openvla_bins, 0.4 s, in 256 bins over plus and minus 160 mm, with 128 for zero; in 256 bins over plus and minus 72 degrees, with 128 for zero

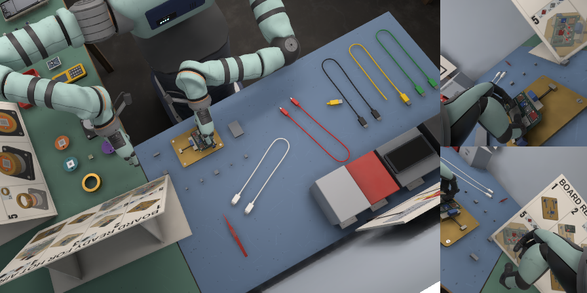R -241 22 969, 9 29 95, 42 86 -30, 15, tips 14 20 91, 14 59 92, 5 37 62. L -47 -28 1039, -4 41 91, -47 -81 35, 9, tips 15 -24 90, 15 -53 92, 5 -38 53. Base. Camera 1000, -10 -28 -95

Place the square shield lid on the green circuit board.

128 128 128 128 128 128 48 128 128 128 128 128 128 128 128 128 128 128 128 128 128 128 40 127 132 129 127 123 129 128 128 128 128 128 128
